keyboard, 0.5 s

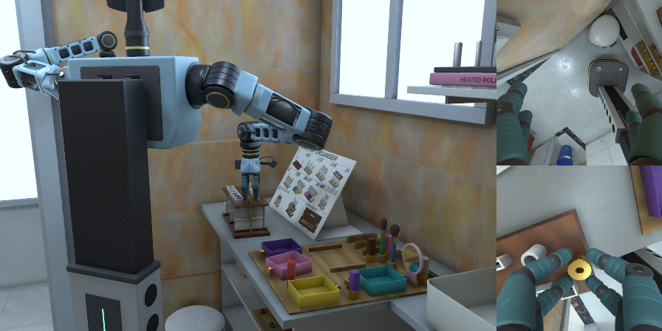R 5 419 1435, 0 100 0, -11 0 -99, 14, tips 19 -15 131, 19 16 131, -19 15 131, -19 -15 131. L -497 117 1588, 0 100 0, 93 0 -36, 112, tips 19 66 131, 19 -66 131, -19 -66 131, -19 66 131. Base. Camera 568, 0 21 98, 100 1 0

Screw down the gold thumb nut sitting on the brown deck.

R> q59
